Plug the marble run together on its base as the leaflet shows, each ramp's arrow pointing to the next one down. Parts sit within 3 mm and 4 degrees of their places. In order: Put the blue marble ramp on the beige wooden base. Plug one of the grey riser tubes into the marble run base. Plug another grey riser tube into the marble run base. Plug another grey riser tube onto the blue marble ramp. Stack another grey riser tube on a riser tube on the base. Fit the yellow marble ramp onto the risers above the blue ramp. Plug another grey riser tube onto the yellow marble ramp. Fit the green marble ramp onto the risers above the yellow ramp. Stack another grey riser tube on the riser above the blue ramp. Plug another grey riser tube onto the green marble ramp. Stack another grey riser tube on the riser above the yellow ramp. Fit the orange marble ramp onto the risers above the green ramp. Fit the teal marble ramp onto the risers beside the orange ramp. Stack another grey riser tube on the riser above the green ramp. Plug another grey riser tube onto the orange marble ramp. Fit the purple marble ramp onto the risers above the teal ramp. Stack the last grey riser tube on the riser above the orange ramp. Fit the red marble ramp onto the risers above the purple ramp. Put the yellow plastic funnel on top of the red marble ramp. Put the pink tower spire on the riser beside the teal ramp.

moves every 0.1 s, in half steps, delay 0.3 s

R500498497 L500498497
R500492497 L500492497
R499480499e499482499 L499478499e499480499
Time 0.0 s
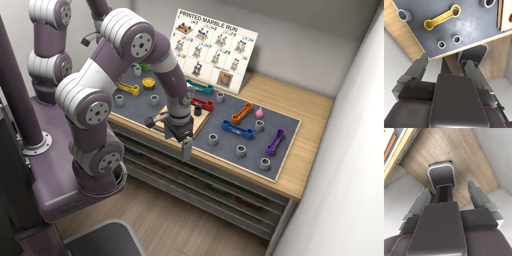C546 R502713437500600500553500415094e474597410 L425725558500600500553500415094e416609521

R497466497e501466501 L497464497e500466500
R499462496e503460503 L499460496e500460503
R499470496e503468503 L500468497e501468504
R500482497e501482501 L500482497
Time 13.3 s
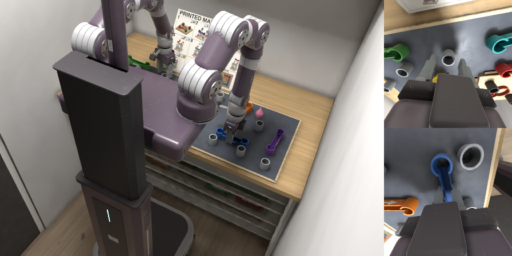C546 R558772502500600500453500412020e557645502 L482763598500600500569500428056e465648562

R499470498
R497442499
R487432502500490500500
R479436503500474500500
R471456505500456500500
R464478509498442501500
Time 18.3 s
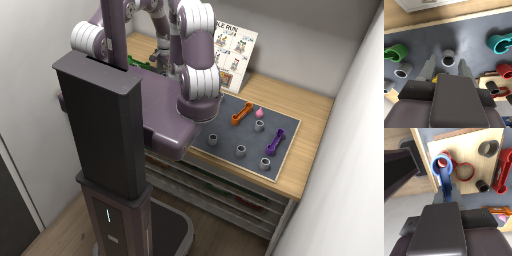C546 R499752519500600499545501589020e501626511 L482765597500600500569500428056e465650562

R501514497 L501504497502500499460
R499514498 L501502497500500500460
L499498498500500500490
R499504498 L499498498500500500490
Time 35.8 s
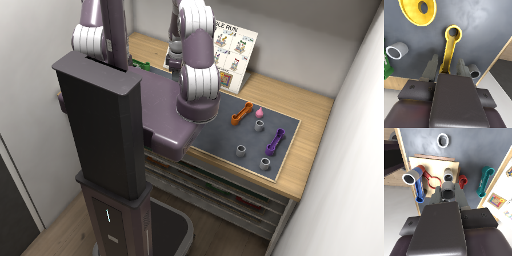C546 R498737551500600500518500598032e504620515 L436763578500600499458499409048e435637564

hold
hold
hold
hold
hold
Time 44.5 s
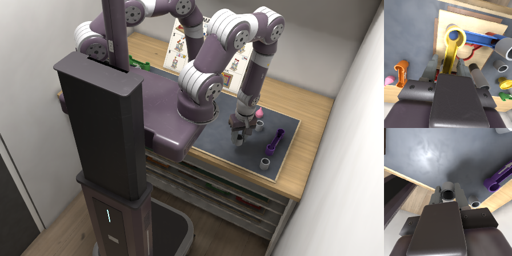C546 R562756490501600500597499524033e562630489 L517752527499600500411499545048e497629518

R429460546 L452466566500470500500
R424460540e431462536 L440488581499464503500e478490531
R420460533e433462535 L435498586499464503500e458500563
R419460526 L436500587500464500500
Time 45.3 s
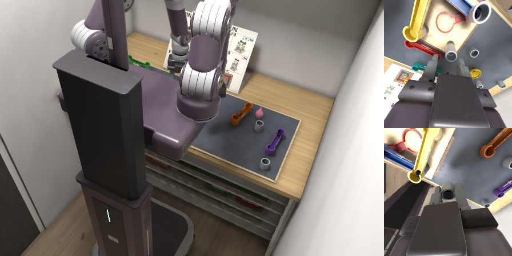C546 R530738510500600501597500524033e530612503 L498739553500600499400500508048e480617534

R445474511 L439518584503462501500
R462480505 L439522584503462501500
R479488502 L440524581501462502500
L440526581503462501500
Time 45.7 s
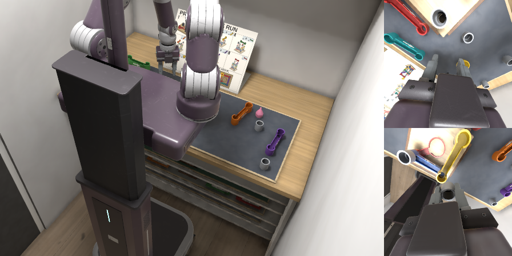C546 R514731513500600501597500525033e515605502 L485742572500600499402500480048e470620546

L441528583503464501500
L441528583503464501500
L440528581503462501500
L440528581501462502500
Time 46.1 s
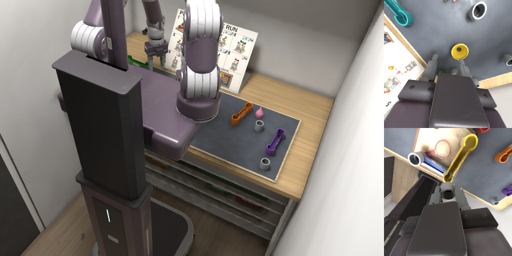C546 R510729514500600501597500525033e511603501 L472747590501600499412500453048e460628557

L442528582501464502500
L442528582503464501500
L442526578503464501500
L448526570503468501500
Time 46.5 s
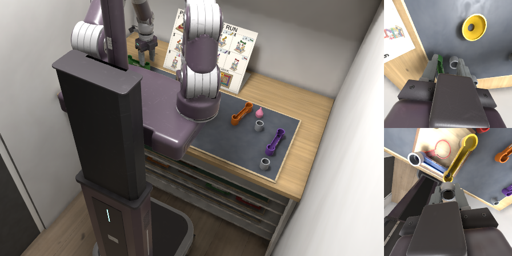C546 R510729514500600500597500525033e511603501 L458754608500600499428499430048e450640566

L466528548503474501500
L484528521503482501500
L495516507503490501500
L498504501
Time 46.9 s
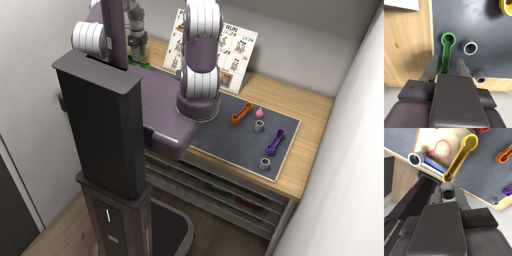C546 R510729514500600500597500525033e511603501 L447760625500600499448499415048e441657571

hold
hold
hold
hold
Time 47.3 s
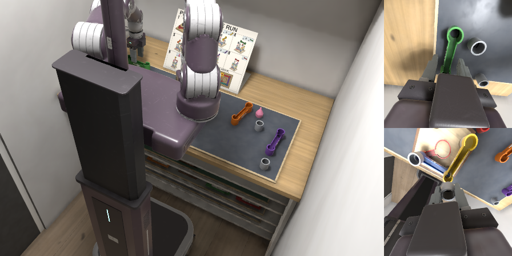C546 R510729514500600500597500525033e511603501 L445763626500600500454500411048e440665571

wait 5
R504500496 L504496496
hold
R503498496
hold
hold
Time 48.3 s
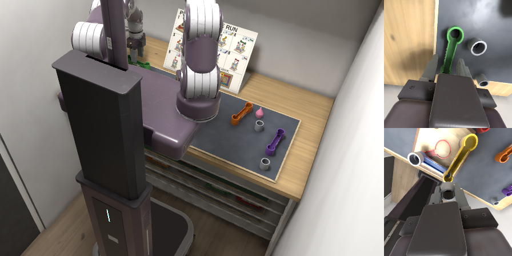C546 R511729514500600500597500525033e511603501 L446763626500600500454500411048e440664571

R499522498 L498510496500502500500
R500542500 L496522496500504500500
R501546502 L496530496
R499542498 L498530496
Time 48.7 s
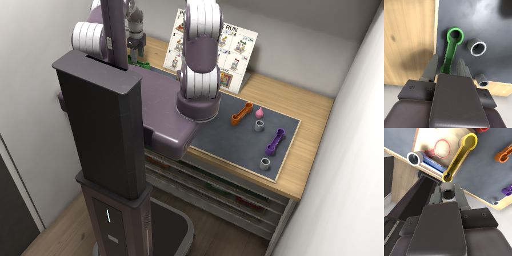C546 R511729514500600500597500525033e512603501 L446764626500600500453500412048e440664571

R500532496 L500524496
R500522496 L501516497502502499460
R501516497 L501506497502502499460
R502512499 L500500496501500502460
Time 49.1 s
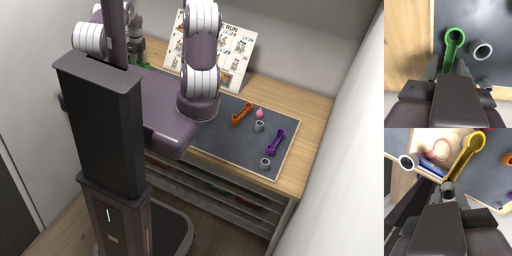C546 R510740514500600500597500525033e511612507 L445771626500600499452499412048e439672570

L501498497501498502479
R502504499 L501498497500500500500
hold
hold
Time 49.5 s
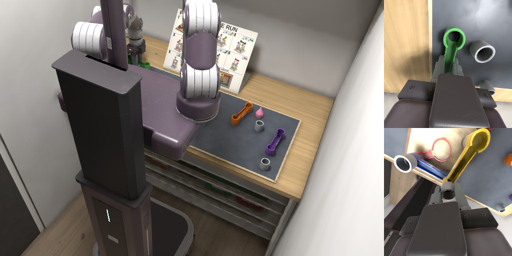C546 R511743514500600500597500525033e511616509 L445772626500600500452500412020e439675569

hold
hold
R502502499500500500520 L502468499
L506440495
R501500497 L523430471
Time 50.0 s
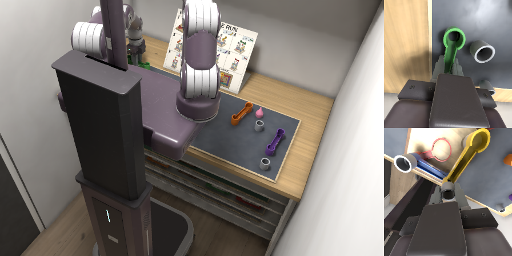C546 R511743514500600500597500525033e511616509 L445772626500600500452500413020e439675569

R502490495500500500503 L542436441
R502464495 L556446423498498501500
R509444496501502502500 L561460416
R540458491500508500500 L563466415
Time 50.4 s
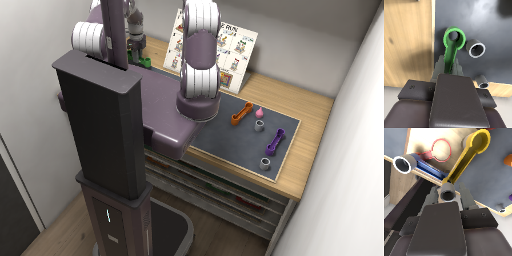C546 R511743514500600500597500525053e511616510 L447763624500600501451501413020e441660571

R575484485500512500500 L565468414
R596508482500514500500 L566468416497498499500
R603524478500516500500 L566468416
R601530475500518500500 L566468416
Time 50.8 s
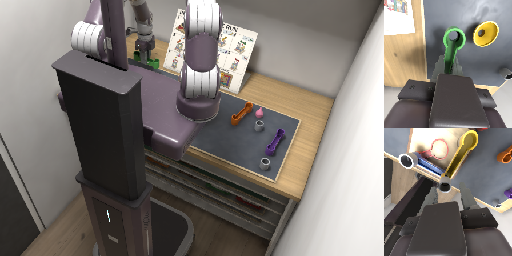C546 R514734513500600500597500523056e514608504 L460754607500600501452501412020e450641566

R598530467500516500500 L563468415
R595528462501516497500 L563468415500498500500
R593530454499518498500 L563468415
R589530445499518498500 L563468415
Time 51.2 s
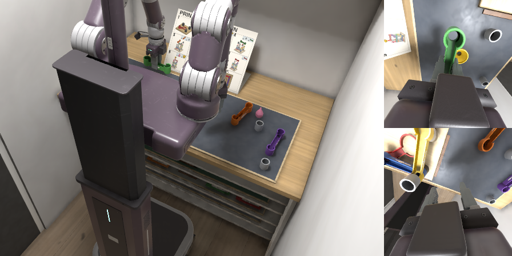C546 R536739508499600500599501511056e535612504 L474747589500600500453500412020e460629557

R583530439501518497500 L564468417
R579528434501516497500 L564468417497498499500
R577528431499516498500 L562468418
R576530429499516498500 L559470422
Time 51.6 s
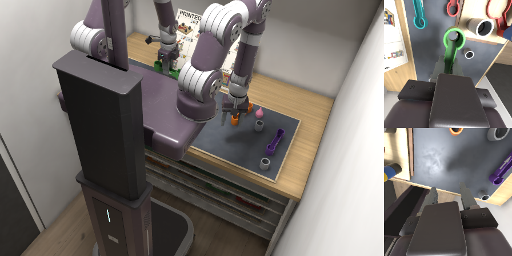C546 R557747498499600500600501498056e554620495 L489740571500600501454501411020e471620545

R577528431499516498500 L555472426
R578526432499516498500 L543478443
R572526438499516498500 L526486463
R548528458499512498500 L513492480
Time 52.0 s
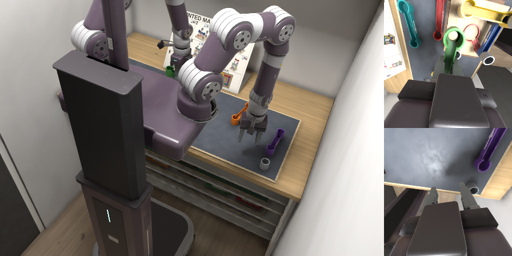C546 R571753484499600501599501487056e570627480 L501735556500600501455501411020e479614533

R528526480499508498500
R513514494
Re525504505
R502496499e525498505 L497498499500498500500
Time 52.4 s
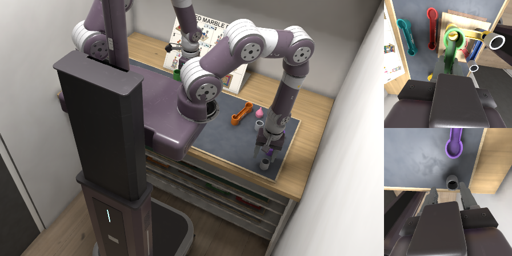C546 R587761469499600501597501475056e581634468 L510731545500600500455500411020e482612526

Re528498506
Re529498505
Re530498507
Re530498507
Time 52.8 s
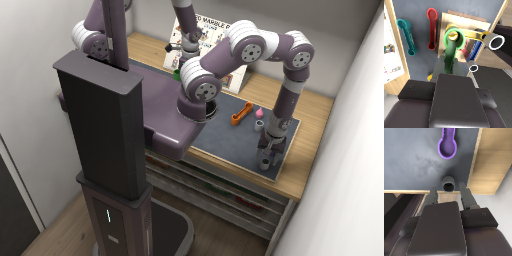C546 R589763469499600500596501474056e581636467 L510731545500600500455500411020e482612526

Re530498507
Re530498507
Re530498507
Re530498507
Re530498507
Re530498507
Re530498507
Re530498507 L496500500
Re530498507 L494500501
Re530498507
Re530498507
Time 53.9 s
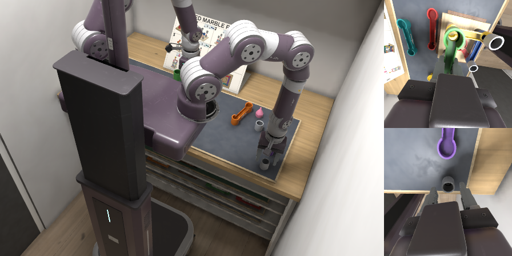C546 R589763469499600500596501474056e581636467 L510731545500600500455500410020e482612526

Re530498507
Re530498507
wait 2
L499520498
L499542498
L499548498
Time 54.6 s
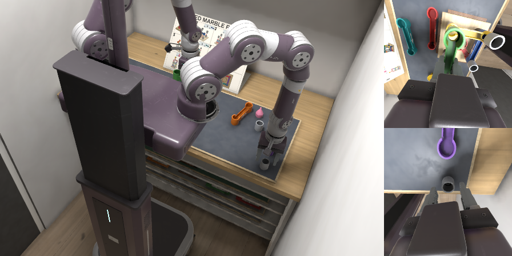C546 R589763468499600500596501474056e581636467 L509731545500600500455500410020e482612526

L498542501
L497532499
L496524497
L497516499
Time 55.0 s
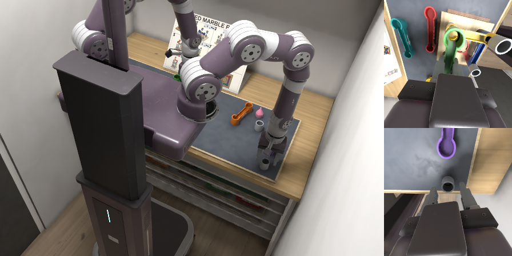C546 R589763468499600500596501474056e581636467 L510739545499600500455500411020e485618528

L497510499
L497506499
L496504500
hold
